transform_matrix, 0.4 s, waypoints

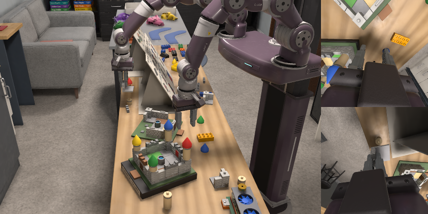R 565 -299 120, -1 -2 -100, -90 43 0, 11. L 456 118 106, -1 -1 -100, -100 9 1, 48. Base. Camera 974 1058 770, -35 -80 -48, -91 40 0
right matrix: -0.434 -0.901 -0.006 0.565 -0.901 0.434 -0.015 -0.299 0.017 -0.001 -1.000 0.120; gripper: 0.011
left matrix: -0.093 -0.996 -0.006 0.456 -0.996 0.093 -0.008 0.118 0.009 0.006 -1.000 0.106; gripper: 0.048
base: 0.000 0.000 0.000

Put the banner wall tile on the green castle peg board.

right matrix: -0.575 -0.818 -0.002 0.577 -0.818 0.575 -0.008 -0.182 0.008 -0.003 -1.000 0.125; gripper: 0.000
left matrix: 0.447 -0.894 -0.007 0.454 -0.894 -0.447 -0.001 0.213 -0.003 0.007 -1.000 0.107
